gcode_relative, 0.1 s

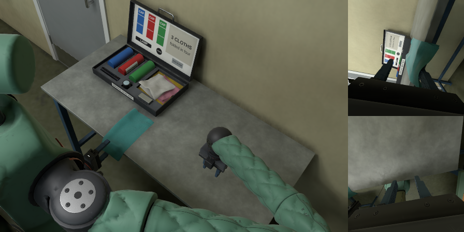R 548 -321 200, -1 1 -100, 0 -100 -1, 46. L 418 147 31, 100 5 0, 0 0 -100, 66. Base. Camera -34 -569 1317, 49 37 -79, 64 -77 3

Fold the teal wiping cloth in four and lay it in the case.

T2 G91 G1 X0.0 Y0.1 Z-1.4 A0.0 B0.0 C0.0 S61.2
